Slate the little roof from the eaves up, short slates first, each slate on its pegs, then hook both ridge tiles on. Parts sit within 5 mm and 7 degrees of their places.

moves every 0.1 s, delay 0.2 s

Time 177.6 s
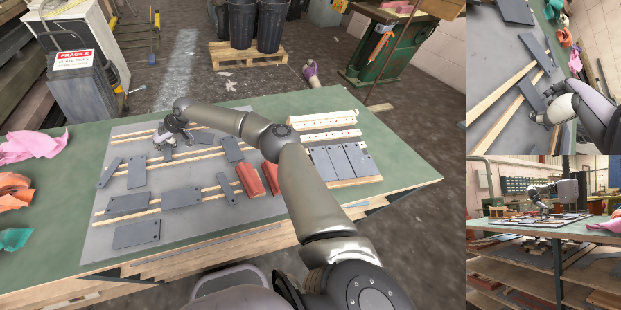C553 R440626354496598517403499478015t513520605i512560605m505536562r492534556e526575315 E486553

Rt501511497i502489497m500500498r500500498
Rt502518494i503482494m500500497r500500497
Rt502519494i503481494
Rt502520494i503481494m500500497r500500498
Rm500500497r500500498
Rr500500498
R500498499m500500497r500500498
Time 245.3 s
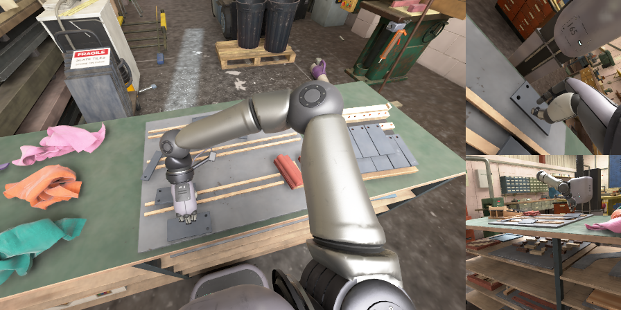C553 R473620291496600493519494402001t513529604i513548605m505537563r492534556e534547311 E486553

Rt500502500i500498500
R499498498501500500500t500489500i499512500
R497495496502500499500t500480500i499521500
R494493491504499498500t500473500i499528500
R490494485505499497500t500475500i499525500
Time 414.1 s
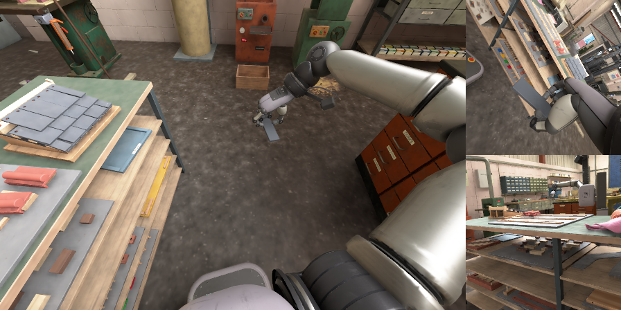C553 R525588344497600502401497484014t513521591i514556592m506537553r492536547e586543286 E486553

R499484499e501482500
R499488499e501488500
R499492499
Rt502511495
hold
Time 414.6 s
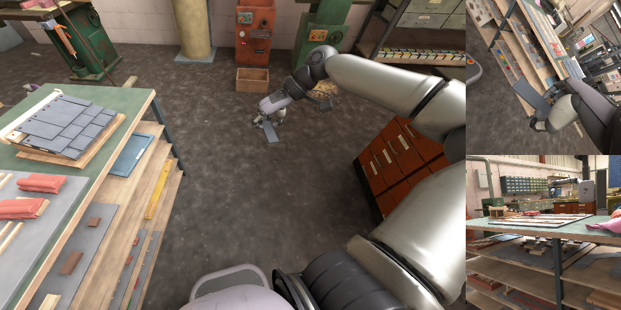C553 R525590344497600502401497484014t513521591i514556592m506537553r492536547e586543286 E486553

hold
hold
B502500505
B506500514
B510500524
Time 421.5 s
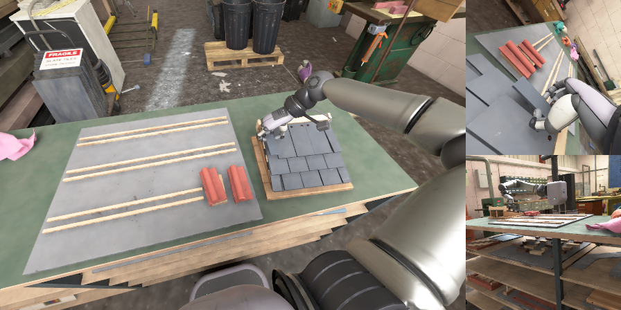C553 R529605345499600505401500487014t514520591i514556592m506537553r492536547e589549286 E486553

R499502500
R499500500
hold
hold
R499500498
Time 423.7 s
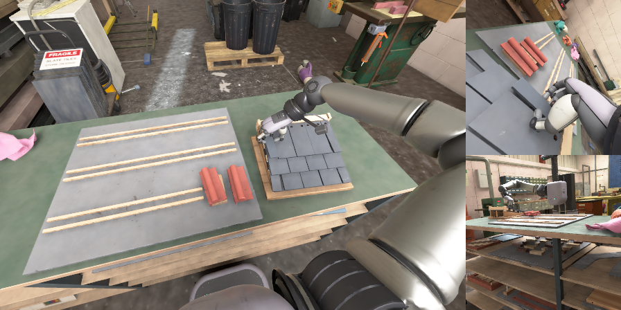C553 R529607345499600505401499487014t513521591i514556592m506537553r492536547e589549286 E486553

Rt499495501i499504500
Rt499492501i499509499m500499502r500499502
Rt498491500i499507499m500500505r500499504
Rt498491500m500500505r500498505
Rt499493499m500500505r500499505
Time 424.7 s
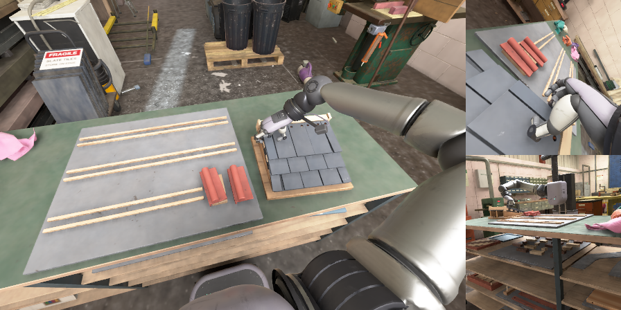C553 R529607345499600505401500487030t512509591i513566592m506537562r492534555e589549287 E486553

R499498499t501500499
R499496498t501500499
R499491497t501501499
R500485496t501503500
R500479495
R500475494t500502500
R500478494t499501500
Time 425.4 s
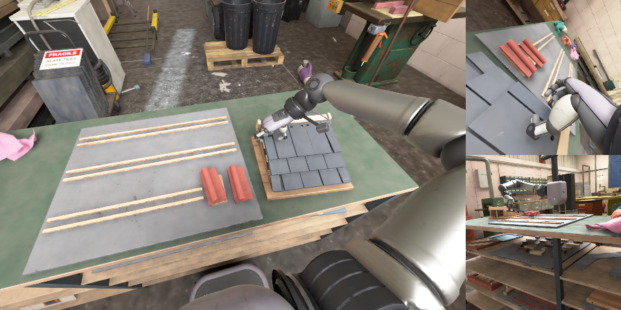C553 R529604344499600505401499487028t514511591i513566592m506537562r492534555e590548285 E486553

hold
hold
hold
hold
Rt500500501i500500502m500500501
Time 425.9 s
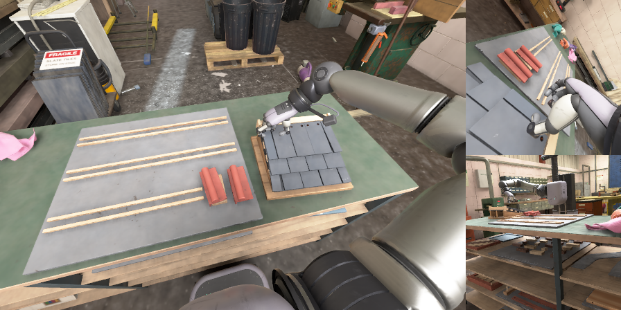C553 R530598343499600505401499486026t513513591i513566592m506537562r492534555e590547283 E486553

Rt500497506i501505508m499501510
Rt501489512i502514512m499508527
Rt500481512i505520510m499531540
Rt500480507i506516505m501550533
Rt499487501i503508501m501540517
Rt499495499i503503500m501528503
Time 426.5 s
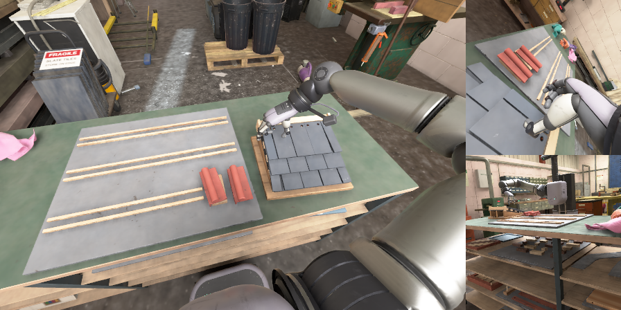C553 R530598342499600505401499487056t514499604i516584604m504551596r492534555e590547283 E486553

Rt499498499m500512499
hold
hold
Rt500499500
hold
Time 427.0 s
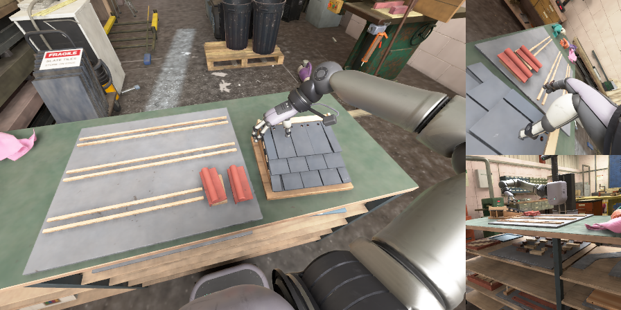C553 R530598342499600505401499486081t512489603i520589604m505590605r492534555e590547283 E486553

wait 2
R496499496498500499500t500514501i500492501m500491500
R492499492496499499500t500517501i500488501m500487500
R484502485493498499500i500487500m500487500
R476505478491497500500t500513500i500489500m500488500
R467510470490497500500t500513500i500488500m500488500
R461513464489497500500t500507500i500487500m500488500
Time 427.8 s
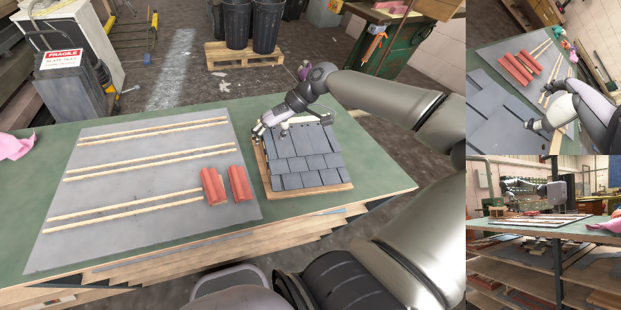C553 R527598339500600500401499485059t513505604i520576605m505577605r492534555e589546284 E486553

R458516461489497499500t500506500i500490500m500489500
R458518460489497499500t500503500i500495500m500495500
R462518464489497499500i500497500m500497500
R467517469489498499500t500501500
R476515478491498499500t501507499i500495499m500496499r500500499
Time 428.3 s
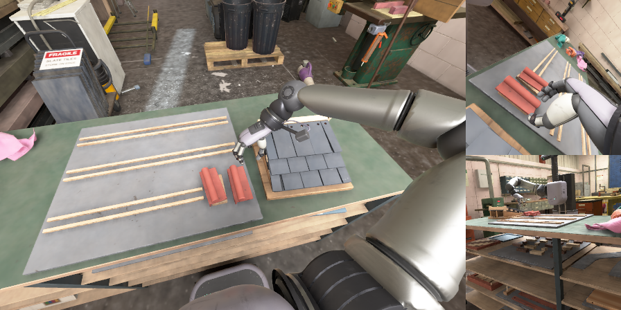C553 R511604324501599484402498481034t513516604i520562605m505562605r492534555e585543288 E486553

R484513485494499500500t500502500i500499500m500499500r500500501
Rt500508499i500496499m500496499r500500499
R497504496t500498501i500502501m500501501r500500501
Ri500502500
R499500499
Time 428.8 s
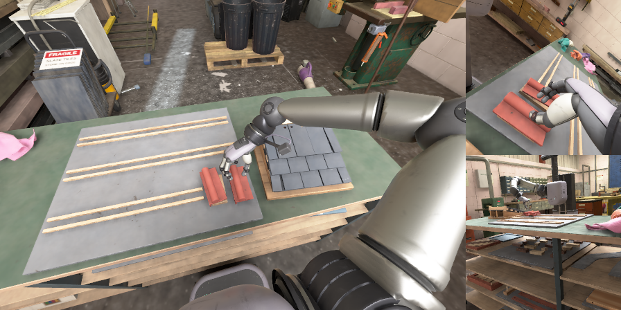C553 R503610316502597474402497479025t513521604i520558605m505559604r492534555e579543293 E486553

hold
hold
R500506499499499500500
R501511498
R501516498499499499500
R500517499500499499500
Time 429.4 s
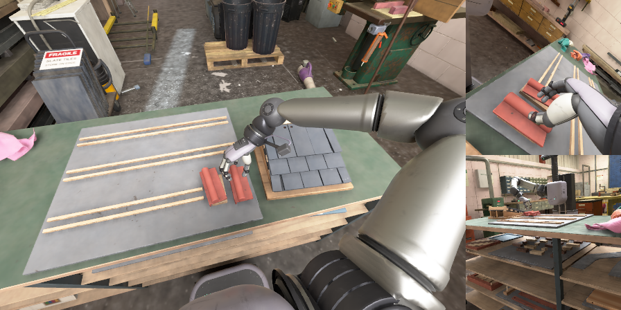C553 R503610316502597474402496479030t513518605i520561605m505561605r492534556e579543294 E486553

R499516499
R499514499
R499510499
R500507499e502507502
hold
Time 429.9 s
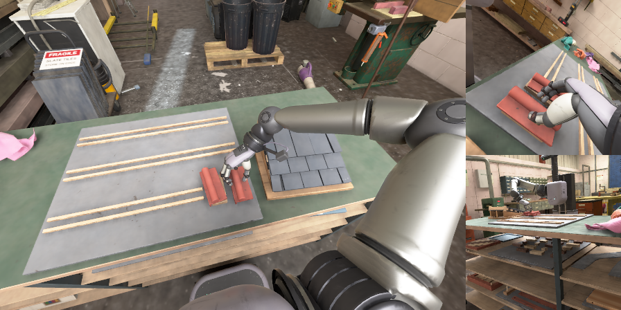C553 R503617316503596473403497478030t513518605i520561605m505561605r492534556e578545296 E486553

hold
hold
Rt499499500
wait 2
Rt499505500i500496501m500495500
hold
Rt500506500i500495500m500499500
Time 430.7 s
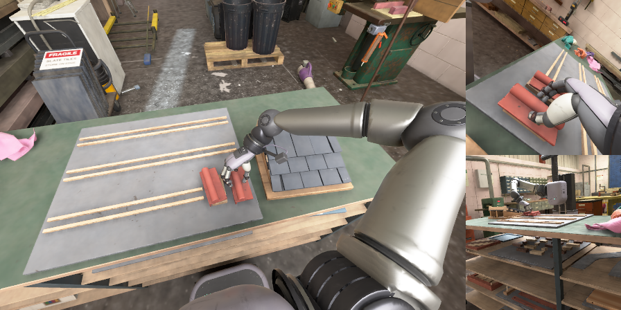C553 R503619316503596474403497478030t513518605i520561605m505561606r492534556e578547296 E486553

R499501500t500506500i500493500
Rt500506500i500493500
Rt500506500i500496500
R499501499t499503499m500498499
Rt500512496i499492497m500493498r500500499
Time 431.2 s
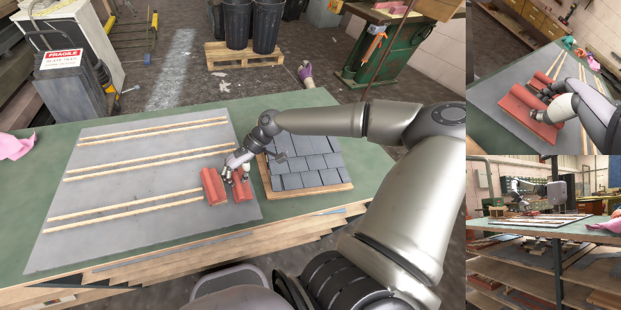C553 R503619316503596474402497478023t513522605i520555606m505561606r492534556e578547296 E486553

Rt501521492i498488496m500489496r500500497
Rt502528489i497485495m500486495
Rt502527489
Rr500500498
Ri498486495r500500498
Rr500500498
R500499499
R500496499t502525490r500500498
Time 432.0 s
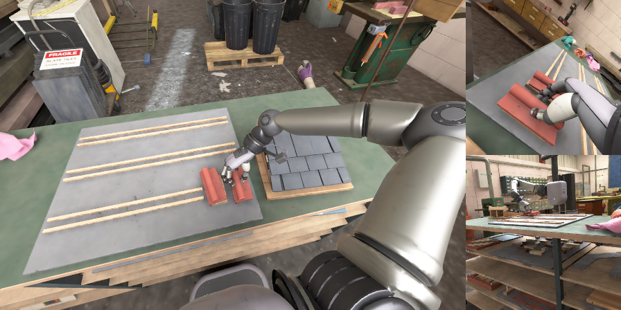C553 R503619316503596474402497478020t513525605i520553606m506560606r492534551e578547296 E486553

R500490499
R500481500t501518494i499489496m499489496r500500498
R504471503500503500500r500501498
R509461507500507501500
R516456512500514502500t501520493
R524456517500522503500t502523492i498488496m500488495r500501499
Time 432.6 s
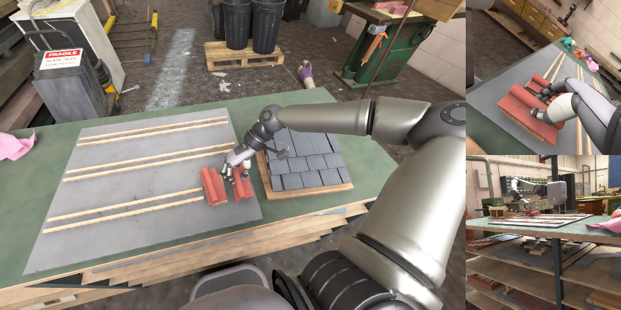C553 R504614316503596473402497479020t513524605i521553606m505560606r492534549e579545294 E486553

R533460523500528504500t502525490i497487495m500486494
R540465528500532504500t503526489
R545470532500533504500r499501499e535530466
R549474535501534504500e531543473
R552478538501533504500e527550477
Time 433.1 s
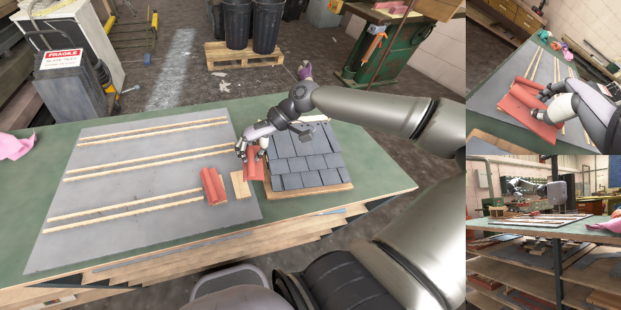C553 R514597324490596475401492510020t513524605i520553605m506560606r492536547e591545282 E486553

R554481539502533504500e520548481
R555484540502533503500e514540485
R555486540503533503500e509531487
R555488540503534502500
R554491539504535502500
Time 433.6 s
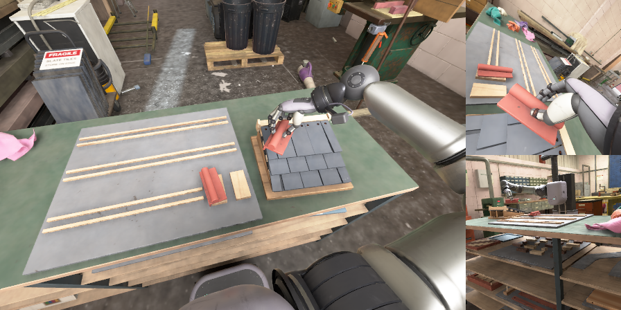C553 R535588340474595485417486554019t513525604i520553606m506560606r491536546e601563272 E486553

R551494538504536502500
R547498535505536502500
R540503532505535501500
R532508527505533501500
R522512521504526500500t504524490i498484494m499491497
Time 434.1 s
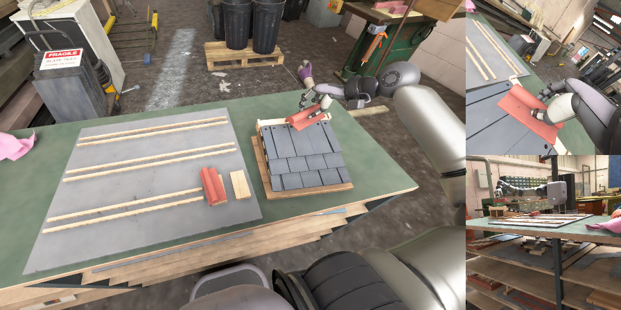C553 R557585357467594504454480587019t513525604i520553606m506560606r491536546e603572268 E486553

R513516515503517500500
R506515509502509499500
R502510505501504499500
hold
hold
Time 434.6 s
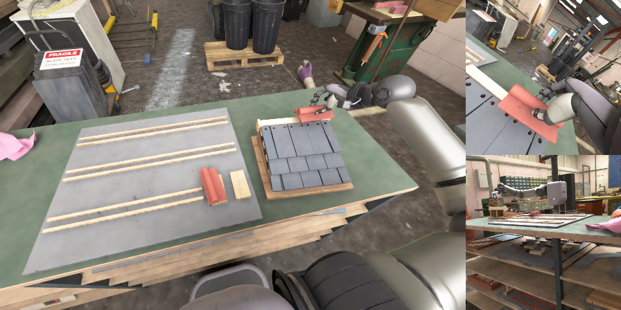C553 R567590366470593520486476596016t512526604i520554606m506556604r491536546e604576266 E486553

hold
R498501498500503500500
R498503497501506500500
R498506498501506500500
R498508500
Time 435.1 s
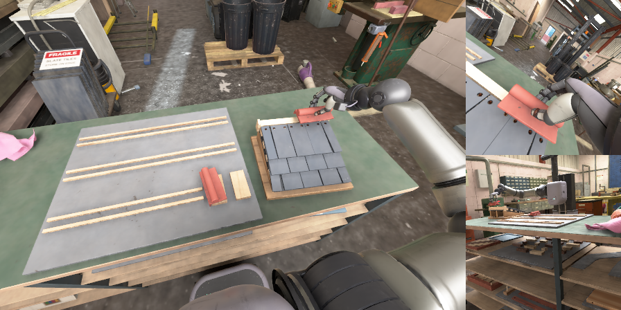C553 R567592366471594521489475596016t512526604i520554606m506556604r491536546e604576266 E486553

R498510501e501498498
R499510502t505524491
R500508501500500500500
R502506499
R504504498
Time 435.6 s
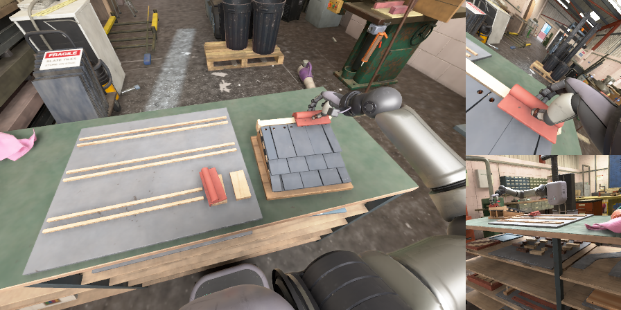C553 R567596367472593523493474596016t512526604i520554606m506555604r491536546e604577265 E486553

R505502497
R503501497
hold
hold
hold
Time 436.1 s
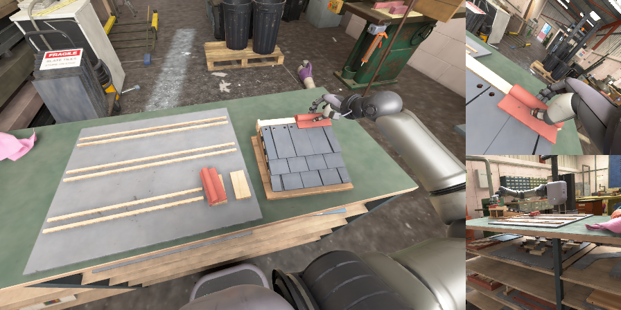C553 R569598366472593523493474596016t513526604i520554606m506555604r491536546e604579264 E486553

Rt502513496i499492498m500496499
Rt499500500i500499500m500499500
Rt500498500i500501500m500501500
Rt500497500i500502500m500502500
Rt500497500i500503500m500504500
Rt500493500i499507499m500507500r500499502
Rt500494500i499506499m499507500r500499504
Rt500496500i499503499m499502500
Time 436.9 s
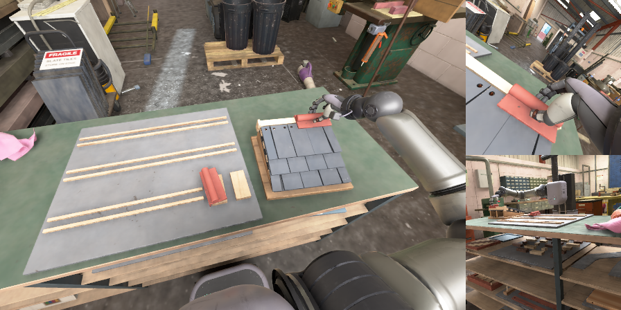C553 R569598366472593523493474596024t512522605i521557606m506559605r491536546e604579264 E486553

Rm500498500r501499505
Rm500497500r501499504
Rr500499504
Rr500499503
R499498499
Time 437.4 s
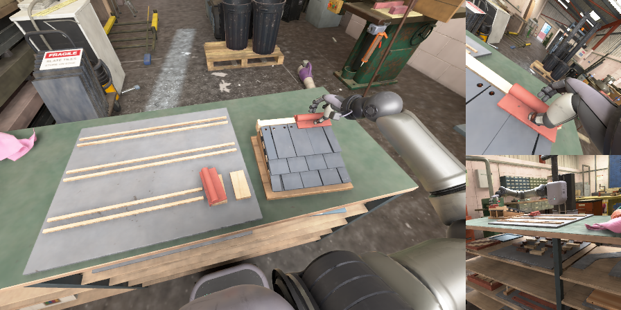C553 R569598366472593523493474596032t512517605i520561605m505562605r492535552e604579264 E486553

R499495499
R498490497
R495483493500499500500
R489479489499494499500
R481478484499488498500
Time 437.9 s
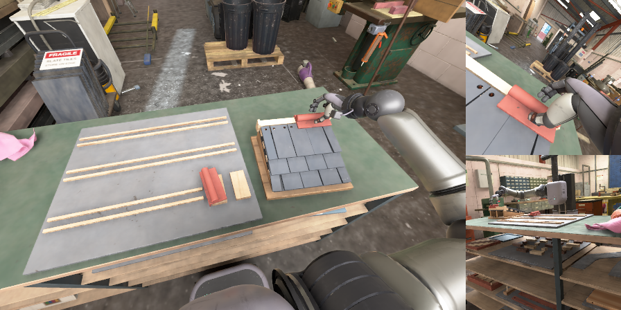C553 R569596366472593523493474596032t512517605i520561605m505561605r492534555e604579264 E486553

R473482480498480497500
R464488476498474496500
R457494473498470495500
R450499471498468494500
R445504469499467494500
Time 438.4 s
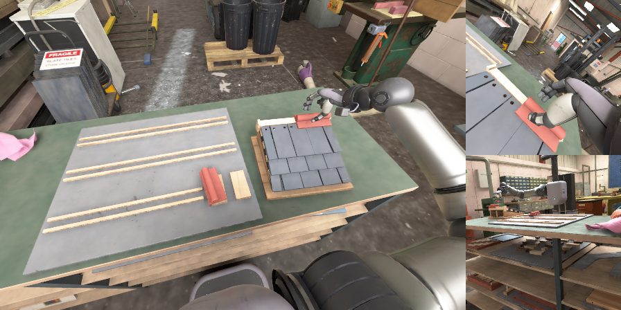C553 R557589357471595513466478591032t512517605i520561605m505561605r492534555e604577265 E486553

R442508467499468494500
R440512466499469494500
R439513466500470494500
R438515466501471495500
R438515466501471495500
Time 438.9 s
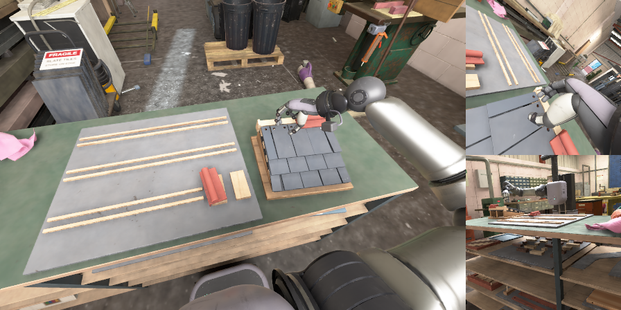C553 R536592345477597501430483569032t512517605i520561605m505561605r492534555e603571268 E486553

R438516466501471495500
R439517466502471495500
R439518466503470496500
R440517467503469496500
R443518468504468496500
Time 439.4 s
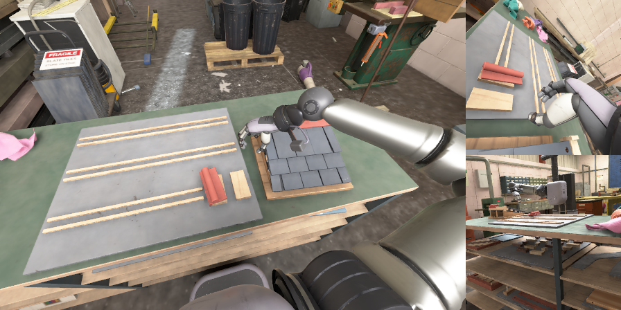C553 R511599331486599495407489534032t512517605i520561605m505561605r492534555e597558278 E486553

R446517470504467496500
R452516473505467497500
R460515477504469497500
R469513482504474498500
R478511487503481499500
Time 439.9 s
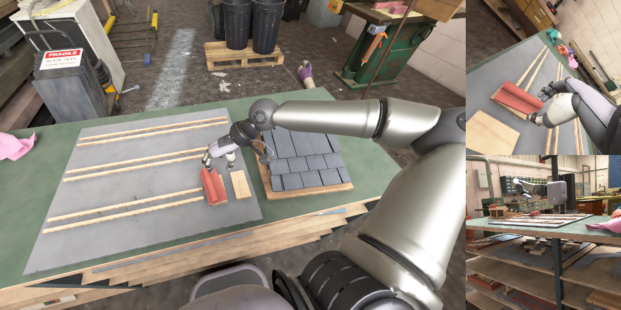C553 R489606318495600496401494487032t512517605i520561605m505561605r492534555e581547294 E486553

R486508492502488500500
R493505495501494500500
hold
hold
hold
